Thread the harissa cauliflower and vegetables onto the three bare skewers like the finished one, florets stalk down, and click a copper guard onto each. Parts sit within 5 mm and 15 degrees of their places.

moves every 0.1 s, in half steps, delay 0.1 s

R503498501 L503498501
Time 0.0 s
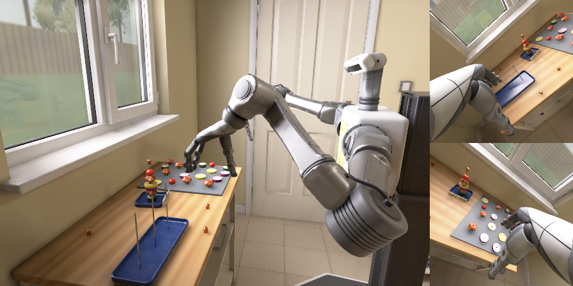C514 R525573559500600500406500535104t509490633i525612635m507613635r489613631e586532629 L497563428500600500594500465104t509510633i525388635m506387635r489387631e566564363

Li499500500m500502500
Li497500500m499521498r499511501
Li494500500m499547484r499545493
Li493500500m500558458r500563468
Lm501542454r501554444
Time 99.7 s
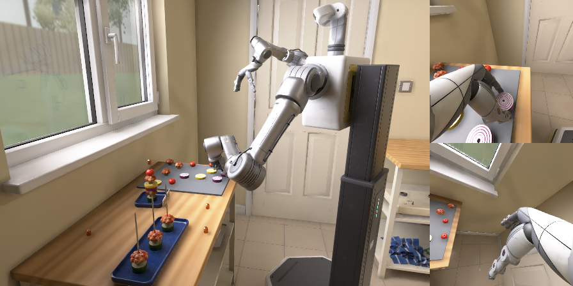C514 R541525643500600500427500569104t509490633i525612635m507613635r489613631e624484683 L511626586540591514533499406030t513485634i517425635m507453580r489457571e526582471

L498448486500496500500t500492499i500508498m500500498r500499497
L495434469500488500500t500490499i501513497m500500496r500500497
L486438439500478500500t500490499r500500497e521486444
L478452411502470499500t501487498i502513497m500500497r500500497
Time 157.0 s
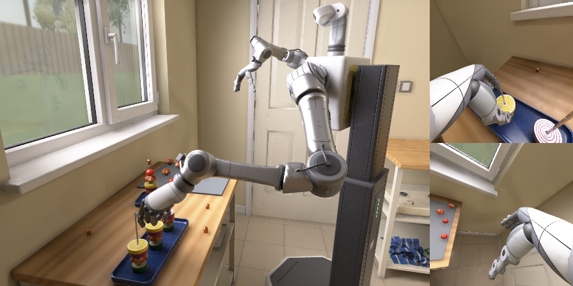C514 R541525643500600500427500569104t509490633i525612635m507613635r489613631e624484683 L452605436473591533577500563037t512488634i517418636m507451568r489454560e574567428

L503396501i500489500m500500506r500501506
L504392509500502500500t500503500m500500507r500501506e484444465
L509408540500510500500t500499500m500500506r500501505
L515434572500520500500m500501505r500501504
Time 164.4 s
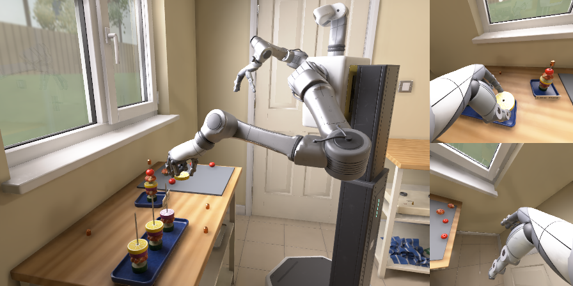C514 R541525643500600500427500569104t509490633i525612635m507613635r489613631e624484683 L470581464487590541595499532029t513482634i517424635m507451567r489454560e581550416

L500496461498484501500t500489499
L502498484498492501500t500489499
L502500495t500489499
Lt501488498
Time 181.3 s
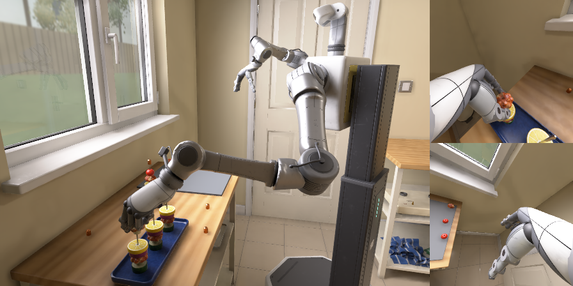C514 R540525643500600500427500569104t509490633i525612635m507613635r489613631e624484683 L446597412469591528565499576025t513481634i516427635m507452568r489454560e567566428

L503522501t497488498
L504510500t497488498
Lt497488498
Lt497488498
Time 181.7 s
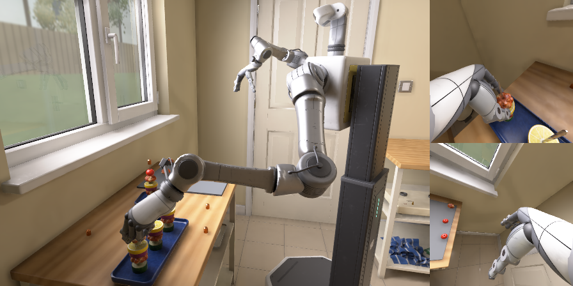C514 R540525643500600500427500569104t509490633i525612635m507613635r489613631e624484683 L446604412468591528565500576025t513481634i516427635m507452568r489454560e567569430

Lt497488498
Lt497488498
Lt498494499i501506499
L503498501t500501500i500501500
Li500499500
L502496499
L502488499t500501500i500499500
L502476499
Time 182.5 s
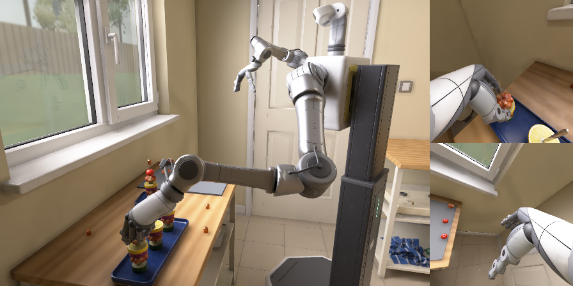C514 R541525643500600500428500569104t509490633i525612635m507613635r489613631e624484683 L446604412468591528565500576028t513482634i516425635m507452568r489454560e567569430

L503454501t499505500i500495500m500500501
L504428500t499507500i500488500m500501506r500502505
L502410510500502500500t498509500i500486500r500501506
L497404528500504500500i500489500m500500506r500501506e486460473
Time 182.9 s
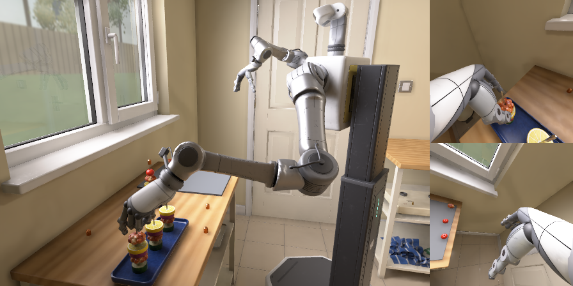C514 R540525643500600500427500569104t509490633i525612635m507613635r489613631e624484683 L446593412468591527565500576037t512488634i516416636m507452571r489455563e567566428

L490420557500506500500t499503500m500500506r500501506e479472483
L483444584500508500500t500499500m500500506r500501505e471490498
L480470603500508500500t500498500e464506512
L479482610500508500500t500498500e462510517
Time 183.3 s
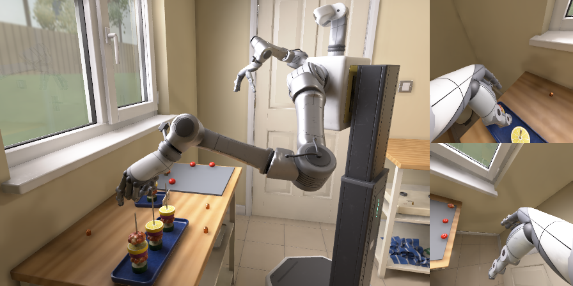C514 R541525643500600500428500569104t509490633i525612635m507613635r489613631e624484683 L444580425469591528568500573045t512492634i516408636m507453579r489456570e563561425

L480488612502510499500
L480488612502510499500t500499500
L480486612500510500500
L480488612501510502500
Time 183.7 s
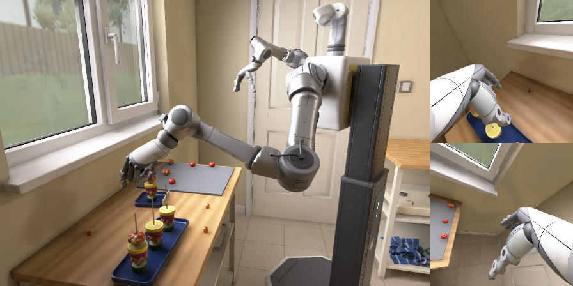C514 R541525643500600500427500569104t509490633i525612635m507613635r489613631e624484683 L439577448471591530572500569044t512490634i516408636m507453580r489456571e555563429

L480488612503510501500e446506526
L482490611502510499500
L484492610500510500500
L485496612500512500500
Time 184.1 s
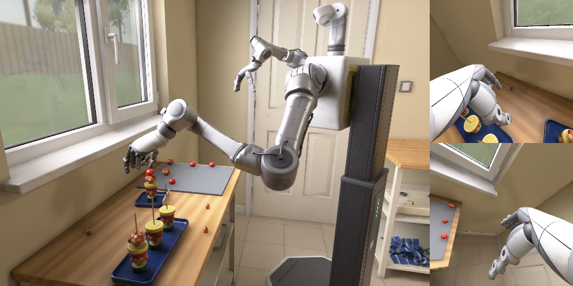C514 R540525643500600500428500569104t509490633i525612635m507613635r489613631e624484683 L435576471473591532577500564043t512490634i516408636m507453580r489456571e544565434

L485498612500512500500
L487500613502510499500e444508545
L489504612502510499500e445508549
L491508612502510499500e449510552
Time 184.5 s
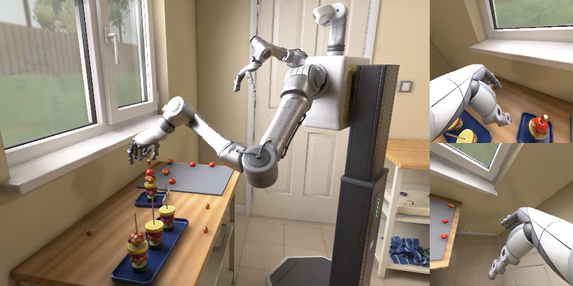C514 R540525643500600500428500569104t509490633i525612635m507613635r489613631e624484683 L432576495476591534581500559043t512490634i516408636m507453580r489456571e533567443

L493510613501510502500
L496512614501510502500
L498514613500510500500
L498518613502510499500
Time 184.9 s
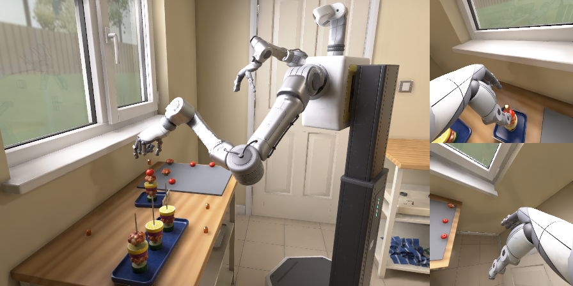C514 R540525643500600500428500569104t509490633i525612635m507613635r489613631e624484683 L431579518478591535585500553043t512490634i516408636m507453580r489456571e523570455

L499522610502510499500
L501524609503510501500e468514569
L503524610501510502500
L505528609500510500500
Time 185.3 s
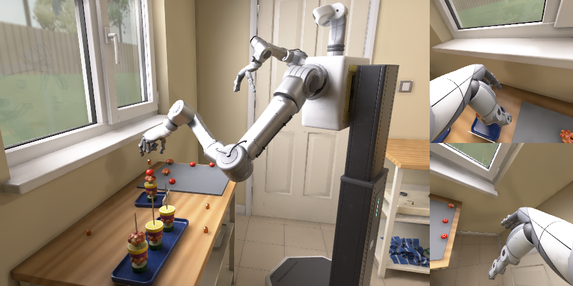C514 R540525643500600500428500569104t509490633i525612635m507613635r489613631e624484683 L430584541480591537588500547043t512490634i516408636m507453580r489456571e516573469

L505530609500510500500
L506532607501508502500
L508532606503508501500e488510576
L509534608503510501500e488508576
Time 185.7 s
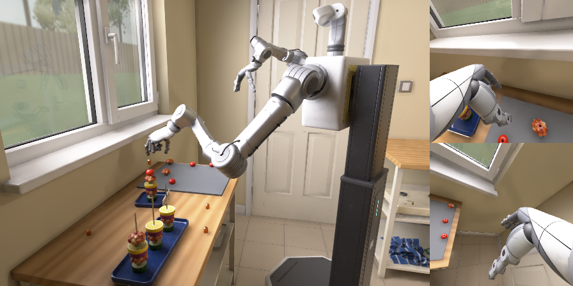C514 R540525643500600500428500569104t509490633i525612635m507613635r489613631e624484683 L431591563483591538591500542043t512490634i516408636m507453580r489456571e513576485

L509534608501510502500e490506579
L508536606500510500500
L508534606500510500500
L508534606500510500500
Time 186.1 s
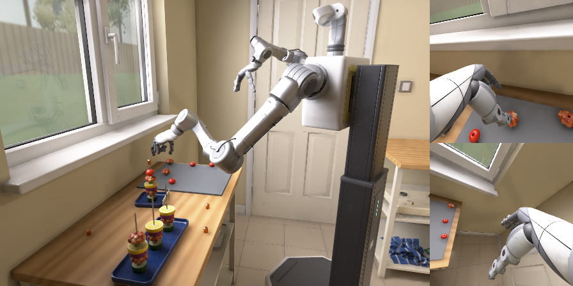C514 R541525643500600500428500569104t509490633i525612635m507613635r489613631e624484683 L433599585486591539594500535043t512490634i516408636m507453580r489456571e511578500

L509534608503508501500
L509534608503508501500e499490586
L508534602501508502500
L507530593501508502500
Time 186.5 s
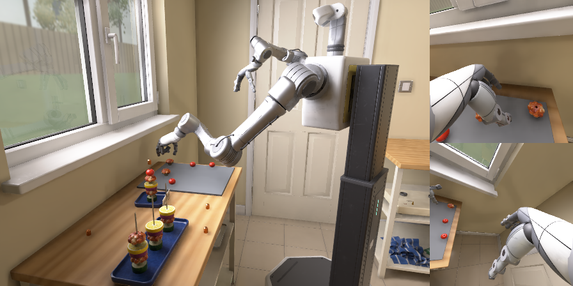C514 R541525643500600500428500569104t509490633i525612635m507613635r489613631e624484683 L434606608488591540596500529043t512490634i516408636m507453580r489456571e511577517

L506526576502508499500
L505516550
L503508525
L503502507501500502500
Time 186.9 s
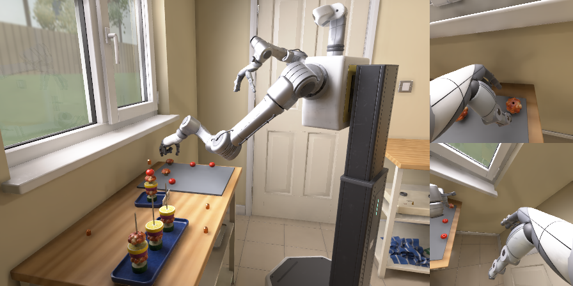C514 R541525643500600500427500569104t509490633i525612635m507613635r489613631e624484683 L435611622490591541597499525043t512490634i516408636m507453580r489456571e512575531

hold
L501498497
hold
hold
hold
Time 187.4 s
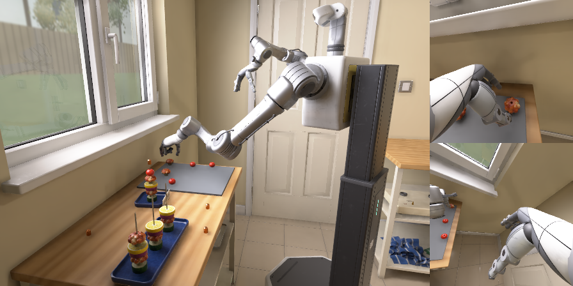C514 R541525643500600500427500569104t509490633i525612635m507613635r489613631e624484683 L435612622489591541597500525043t512490634i516408636m507453580r489456571e512575532

hold
hold
L500498496
hold
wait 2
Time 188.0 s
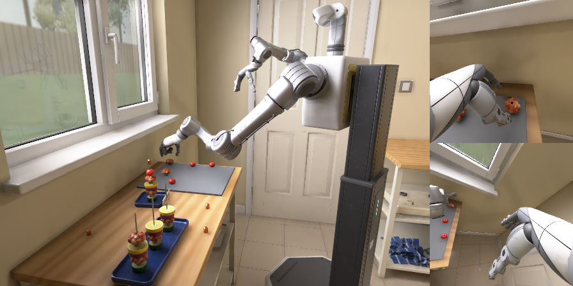C514 R541525643500600500427500569104t509490633i525612635m507613635r489613631e624484683 L435612622489591541597500525043t512490634i516408636m507453580r489456571e512575532

L501512506t500499500i500503500
L497530512t500497500i500504500
L497542517i500504500
L497540519t500497500i500505500
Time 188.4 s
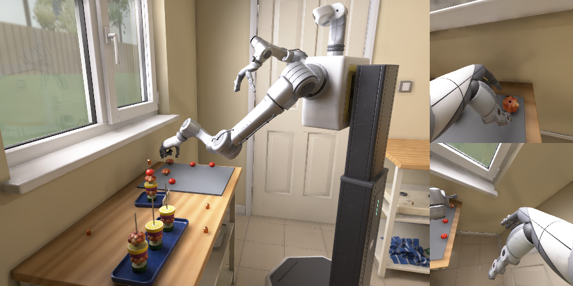C514 R541525643500600500428500569104t509490633i525612635m507613635r489613631e624484683 L434616624489591541597500525040t512489634i516411636m507453580r489456571e512575533

L498532514t500497500i500505500
L500522509i500505500
L502510504t500498500i500505500
Lt500498500i500506500
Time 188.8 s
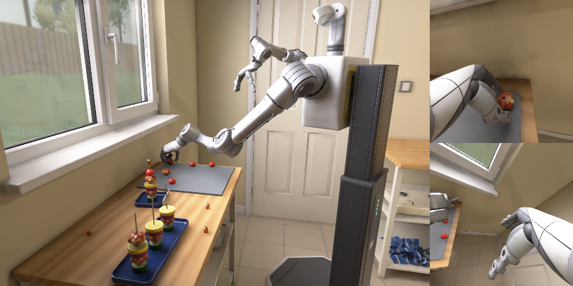C514 R541525643500600500427500569104t509490633i525612635m507613635r489613631e624484683 L434622627490591541597500525034t513486634i516417636m507453580r489456571e514574538

L502498499t500498500i500506500
Lt500497500i500506500
Lt500496500i500506500
Lt499500500i500502500
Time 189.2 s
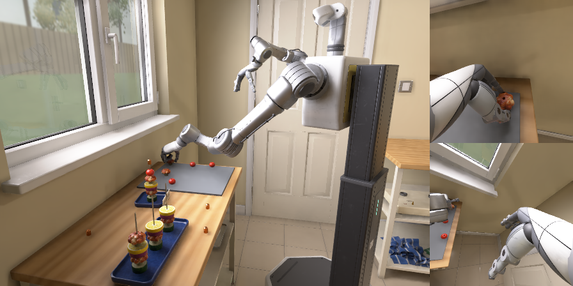C514 R541525643500600500427500569104t509490633i525612635m507613635r489613631e624484683 L434623627489591541597500525029t513484634i516424636m507453580r489456571e514574539

Lt500495500i501505499
L502494499t500491499i501509498m500500497r500500497
L502484499t501487498i502511497
L501468497t501488498m500500496r500500497e488490497
L503446483t501487498i501512497m500500497r500500497
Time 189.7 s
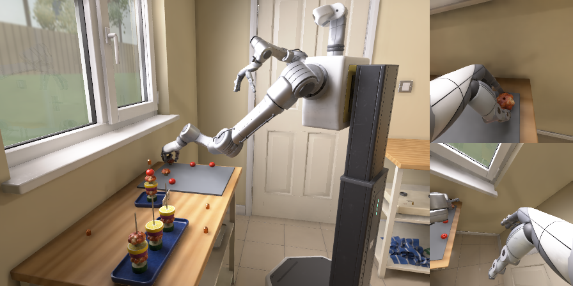C514 R541525643500600500427500569104t509490633i525612635m507613635r489613631e624484683 L434622627489591541597500525027t513483634i516425635m507453578r489456569e514574538

L507428462500498500500t501487498m500500497r500500497
L513432431500496500500t501488499m500500497r500500497
L519446406499494498500t501488499m500500497r500499497
L521460390499494498500t501488499m500500497r500499497e500522408
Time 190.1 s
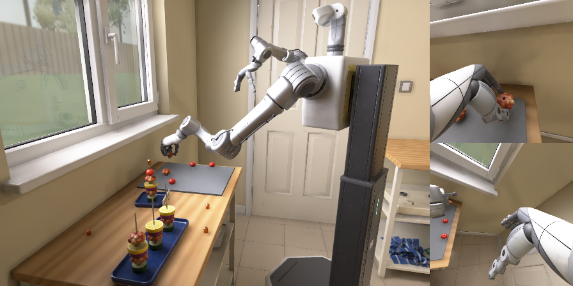C514 R541525643500600500427500569104t509490633i525612635m507613635r489613631e624484683 L435610620488590541596500526026t513482634i516426635m507452574r489456565e511575530

L521466385500494500500t501488498i502512498m500500497r500499497e503518404
L520470384500492500500t501488498m500500497e508516406
L521472385499492498500t501488498m500500497r500499498e513514411
L523472385499492498500t500488498m500499498e515510412
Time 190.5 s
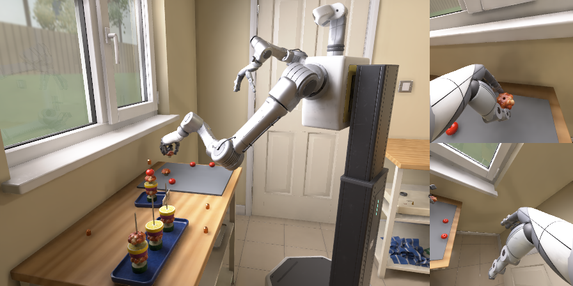C514 R541525643500600500427500569104t509490633i525612635m507613635r489613631e624484683 L438602598486590541595500531026t513482634i516426635m507452570r489455562e513580510

L523470385499492498500t500488498r500499499e517506411
L521470385500492500500t500488498e519502415
L521470385497492499500t500488498e521498414
L521472385497492499500t500488498e523494415
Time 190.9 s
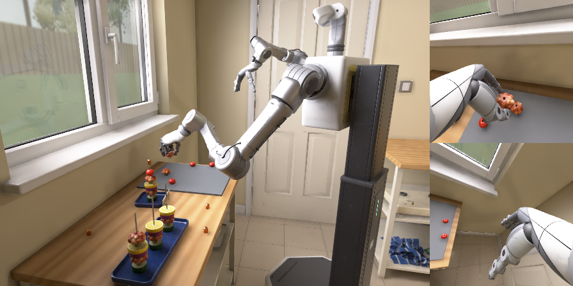C514 R541525643500600500427500569104t509490633i525612635m507613635r489613631e624484683 L442597574484590540593500536027t513482634i517426636m507452568r489454560e516581491

L523470385499492498500t500488498
L523472385500492500500t500488498
L523470385498492501500t500488498
L521472385498492501500t500488498e535480416
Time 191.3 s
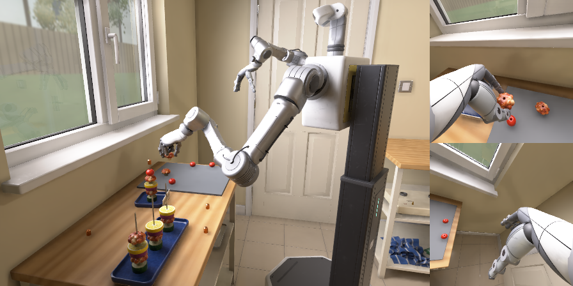C514 R541525643500600500427500569104t509490633i525612635m507613635r489613631e624484683 L446591551483590539591500541027t513482634i517426636m507452568r489454560e523580473

L521472385499492498500t500488498
L523474385499492498500t501488498
L524474386500494500500t501488498
L524476386498492501500t501488498e554474425
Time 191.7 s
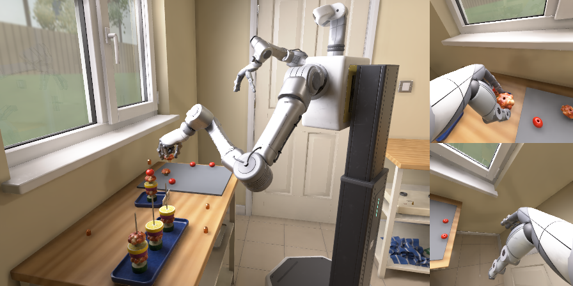C514 R540525643500600500427500569104t509490633i525612635m507613635r489613631e624484683 L449586528481591538589499546027t513482634i517426636m507452568r489454560e531576456

L522478387498492501500t501488498e556472429
L521480385498492501500t501488498e561474435
L523482385500492500500t501488498e565474440
L524482386500492500500t501488499
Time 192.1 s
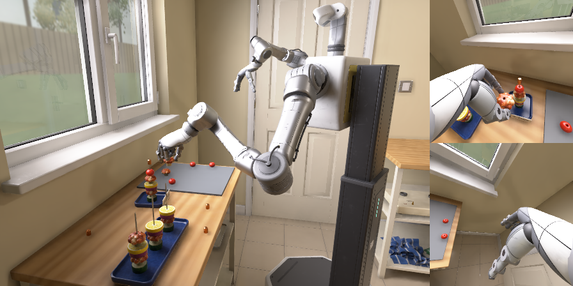C514 R541525643500600500427500569104t509490633i525612635m507613635r489613631e624484683 L453581504479591537586500550027t513482634i517426636m507452568r489454560e544571440

L524484386500492500500t501488499
L523486385498492501500t501488499
L523490385498492501500t501487498
L523492385498492501500t501487498e568472465
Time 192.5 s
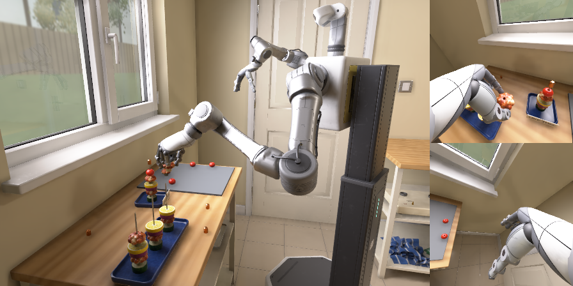C514 R541525643500600500427500569104t509490633i525612635m507613635r489613631e624484683 L457579481477590536584500555027t513482634i517426636m507452568r489454560e559566430

L524492386500492500500t501488498
L524492386500492500500t501488498
L524494386500492500500t501488498
L522498392498492501500t501488498
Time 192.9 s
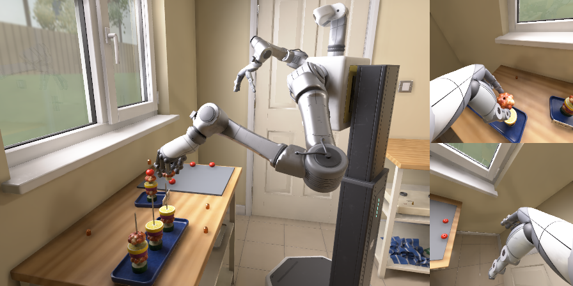C514 R541525643500600500427500569104t509490633i525612635m507613635r489613631e624484683 L461577457475590535581500559027t513482634i517426636m507452568r489454560e573561423

L520498403498492501500t501488498
L516498429t501488498
L511498456500496500500t501488498
L506498480t501488498
